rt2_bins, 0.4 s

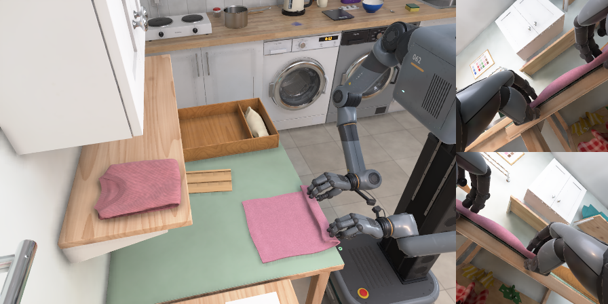R 407 -4 830, 85 4 -52, 52 1 86, 17, tips 17 31 124, 25 64 125, 6 64 125, -13 40 67. L 403 161 831, 86 -2 -52, -52 -1 -86, 19, tips 17 -29 123, 25 -64 125, 6 -65 124, -13 -41 67. Base. Camera 803 715 1699, -10 -76 -64, -98 17 -5

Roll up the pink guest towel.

0 128 128 129 128 128 128 255 128 133 128 127 122 129 128 123 128 128 128 128 129 128 129 127 130 128 255 128 125 128 128 134 128 128 133 128 128 128 128 128 128 128
